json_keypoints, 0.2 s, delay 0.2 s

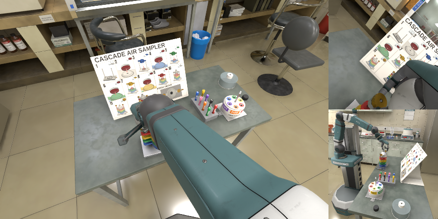R -12 531 972, 0 0 -100, -11 99 0, 12, tips 12 29 124, 15 67 125, 7 44 69. Base. Head 70 52. Camera -35 244 1422, 21 58 -79, 94 -34 0
{"arm": {"points": [-12.1, 530.9, 1092.0, -10.2, 515.0, 972.0, -13.6, 546.6, 972.0], "thumb": [11.6, 29.0, 124.2], "index": [15.3, 67.2, 125.1], "middle": [6.8, 44.4, 69.1]}, "base": [0.0, 0.0, 0.000], "head": [1.221, 0.907]}

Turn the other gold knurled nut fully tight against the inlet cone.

{"arm": {"points": [-9.9, 530.8, 1092.2, -8.1, 514.3, 972.2, -11.5, 547.0, 972.1], "thumb": [2.6, 29.4, 124.1], "index": [27.7, 66.8, 125.1], "middle": [6.8, 44.4, 68.3]}, "base": [-0.1, 0.0, 0.000]}
